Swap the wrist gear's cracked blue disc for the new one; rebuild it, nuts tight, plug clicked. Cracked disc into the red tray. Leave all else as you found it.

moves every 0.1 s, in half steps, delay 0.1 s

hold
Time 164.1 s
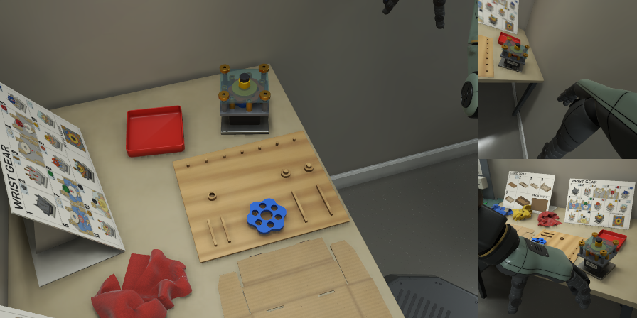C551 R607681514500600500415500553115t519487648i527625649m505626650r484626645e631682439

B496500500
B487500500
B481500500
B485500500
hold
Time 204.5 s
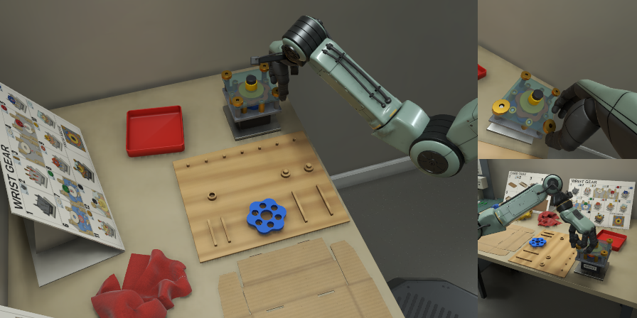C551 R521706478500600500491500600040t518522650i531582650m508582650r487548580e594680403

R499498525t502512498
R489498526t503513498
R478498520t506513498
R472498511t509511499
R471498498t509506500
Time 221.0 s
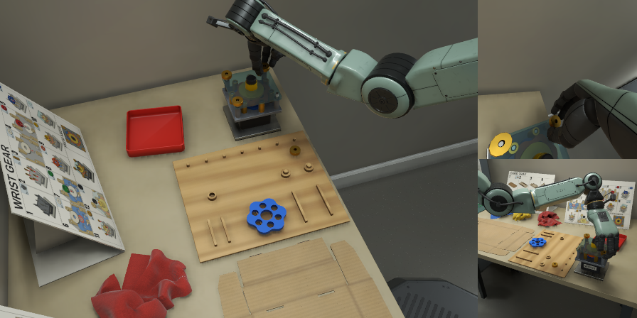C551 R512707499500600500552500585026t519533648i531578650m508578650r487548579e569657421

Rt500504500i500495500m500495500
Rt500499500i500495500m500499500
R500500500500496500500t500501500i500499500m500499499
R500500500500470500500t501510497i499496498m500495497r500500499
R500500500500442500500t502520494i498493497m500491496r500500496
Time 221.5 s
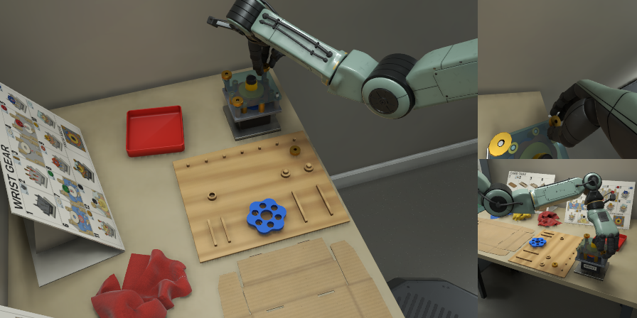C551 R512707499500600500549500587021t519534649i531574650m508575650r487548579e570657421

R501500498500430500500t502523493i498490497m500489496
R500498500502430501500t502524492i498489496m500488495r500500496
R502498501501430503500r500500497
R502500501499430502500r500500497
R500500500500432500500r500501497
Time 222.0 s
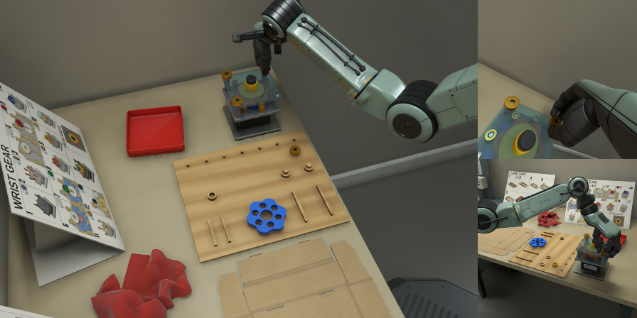C551 R512707499500600500485500599018t520537648i531573649m508574649r487548574e583670416

R500498500501436503500
R501498503499436502500r500501497
R501498503499440502500
R499498502499464502500t501523492r500501497
hold
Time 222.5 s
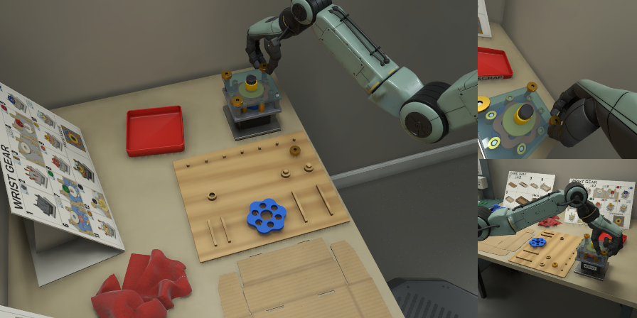C551 R512707499500600500433500574018t520536648i531573649m508574649r487549570e592673419

hold
Rt501518495i499492498m499491497r500501499
R499498502500500500500t500506498i500497499m500497499r500500501
Rt500499500i500501500m500501500
R500500504r500499501
R501498517i499501500m500501500
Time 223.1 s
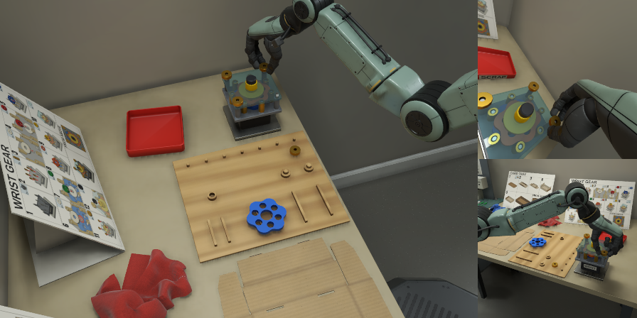C551 R512707499500600500431500572021t520534648i531574649m508575650r487550569e592673419

R501498533t500501500i500501500m500501500
R496498537t499500499i500503500m500503500
R484500533t499502499i500506500m500506500r500499503
R476500523i500506500r500499506
R471498513t502507498m500504500r500499507
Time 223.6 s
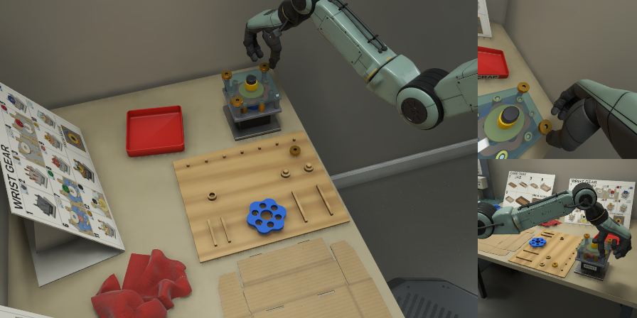C551 R511707506501600500431500572035t517525649i530578649m508579650r487549571e590669424

R469500500t504508499r500500507
R470500488t507507499r500500505
R474500477499502502500t509504500
R481502470t511500501
R493502465t510495502i500501500
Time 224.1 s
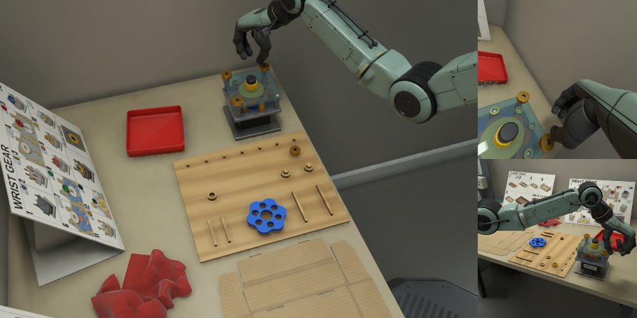C551 R504706506500600500431500572024t518538646i531581649m508582650r487549579e586666426

R509504470t505492502
R520504479t502491502
R523500489t498492502
R527502498t495494501
R526500507t494496501
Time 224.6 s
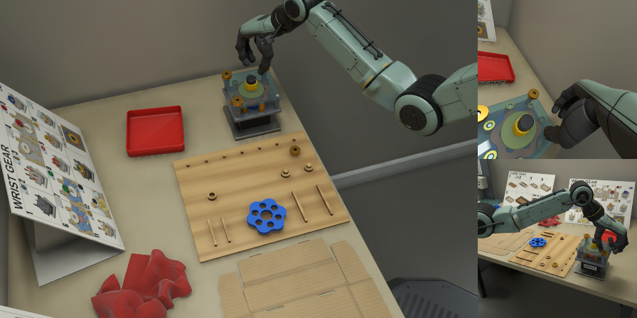C551 R507707500500600500431500573033t527530649i531582649m508582650r487549579e589670421

R520500517t492498500
R515500526t492501500
R504500531t492504499
R492500528t494507499
R480498521t498508499
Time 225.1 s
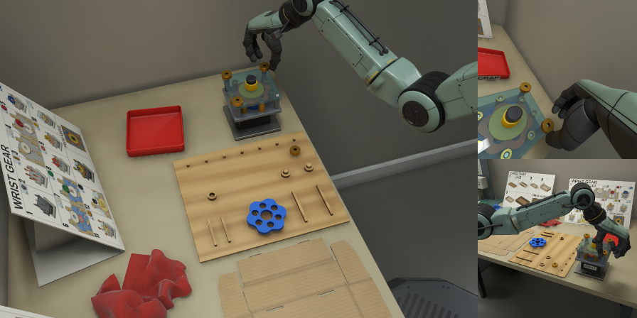C551 R511707505500600500431500573039t516524649i531582649m508582650r487549579e591670423

R474498512t502508499
R473500502t504506499
R473500490t507506499
R476500478t508504500
R481500470t510500501
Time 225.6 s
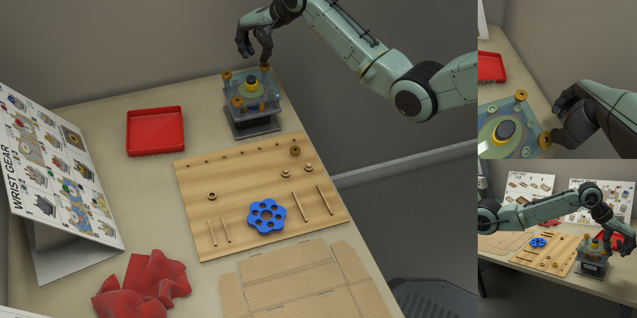C551 R505706507500600500431500572027t513535647i531582649m508582650r487549579e587666426

R495502466t510495502
R506504468t507491502
R519504477t504489502
R526500488t500489502
R529502499t497491501
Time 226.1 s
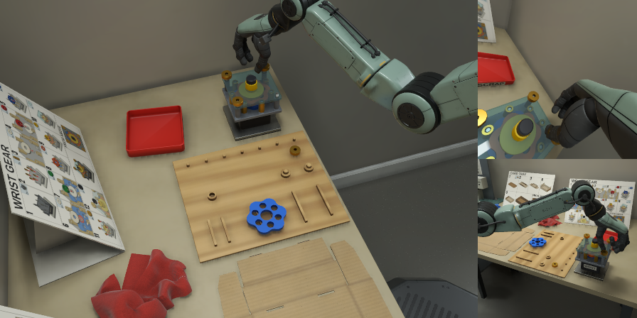C551 R506706500500600500431500573029t526533648i531582649m508582650r487549579e588669422

R525502509t495493501
R520500517t494498500
R513500525t493501500
R502500527t494504500
R493500526t495507499
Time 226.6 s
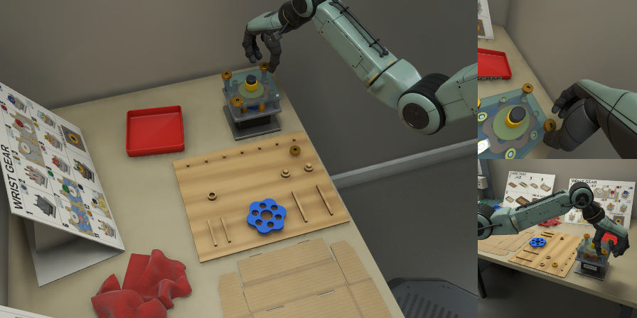C551 R511706503500600500431500573041t521521650i531582649m508582650r487549579e591671422

R482498522t498510499
R475498513t501510499
R471498501t504510499
R470498491t506509499
R475500480t509506499
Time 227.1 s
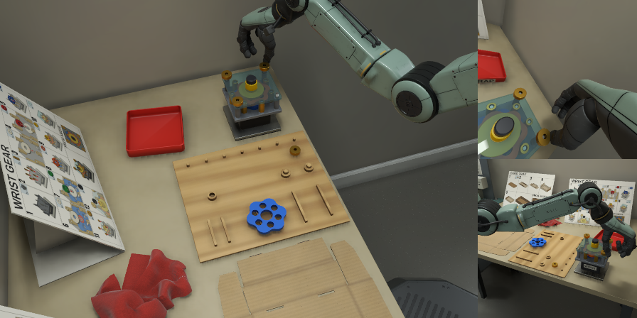C551 R507706508500600500431500573031t512531648i531582649m508582650r487549579e588667426

R481502470t510501500
R493502465t509496501
R507502469t506492502
R518504478t503490502
R526502485t500489503
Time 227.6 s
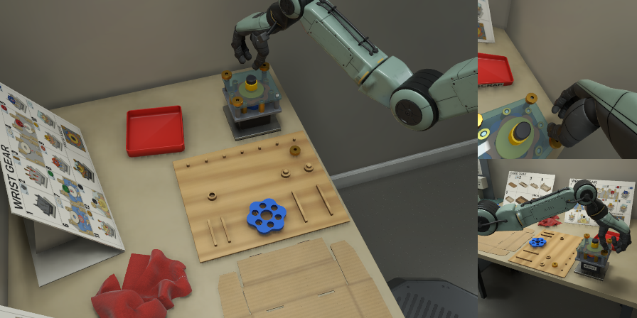C551 R504706501500600500431500573024t525538647i531582649m508582650r487549579e587668423

R530502497t497489502
R528502508t494491502
R522502518t492494501
R515502526t491498500
R504500528t493503499
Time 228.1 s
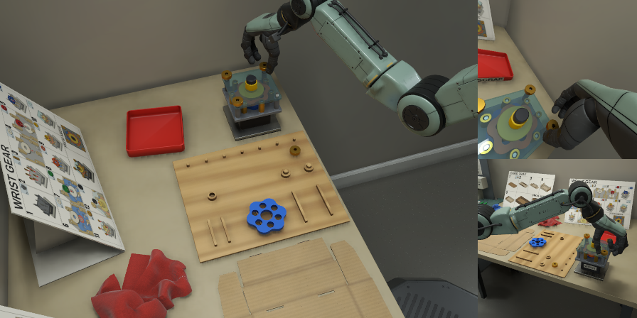C551 R511706502500600500431500573040t522522650i531582649m508582650r487549579e591671421

R493500526t495506499
R483498520t498507499
R477498511t501509499
R472500499t503508499
R470500491t506509499
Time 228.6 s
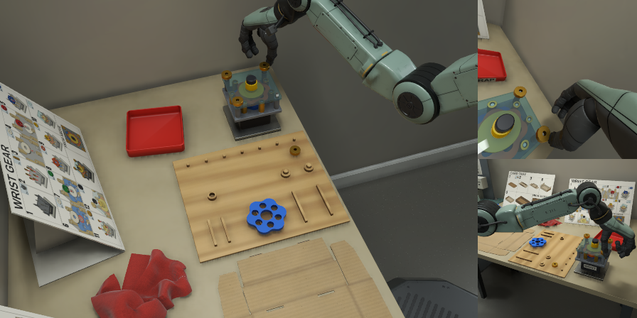C551 R508706508500600500431500573037t512526649i531582649m508582650r487549579e588667426

R475500480t509507500
R481500470t511503500
R493502465t511497501
R507504466t508493502
R519504477t505490502
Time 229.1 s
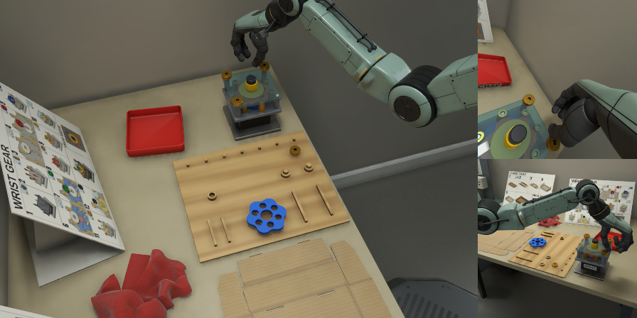C551 R503706502500600500431500572023t522540647i531582649m508582650r487549579e586667424

R526502488t501490502
R529502499t497491501
R526500507t495494501
R520500517t493497500
R516500524t492500500
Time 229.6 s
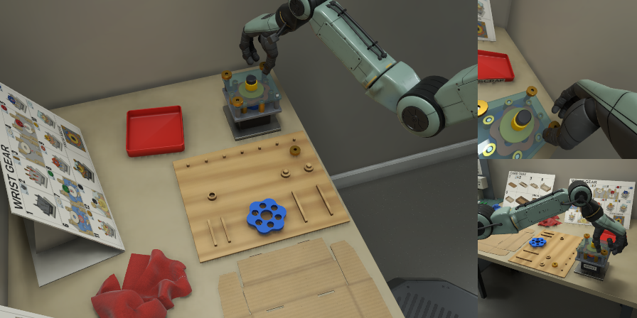C551 R510706500500600500431500573038t526525649i531582649m508582650r487549579e590671421

Rt493504499
R502500508t494507499
Rt498507499
Rt500506499
R498498499t501506499
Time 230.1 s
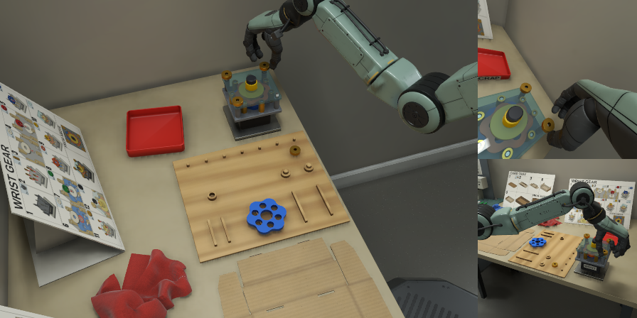C551 R512706503500600500431500573037t516526649i531582649m508582650r487549579e591670423

Rt502507500
R496500502t503507500
R494500510t504507500
R490500520t504508499
R480500521t505509499
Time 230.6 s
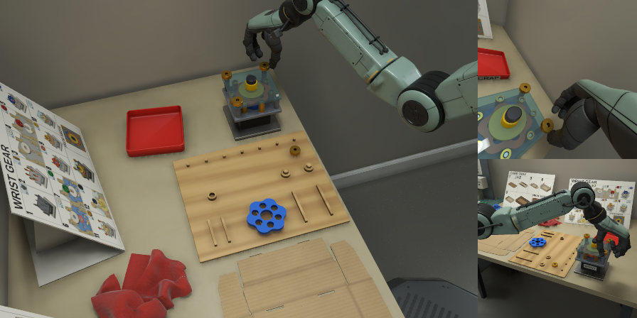C551 R511706505500600500431500573036t516526649i531582649m508582650r487549579e591670423

R474500515
R470500503t507509499
R470500491t508506499
R475500480t508501499
R484500473t507496500
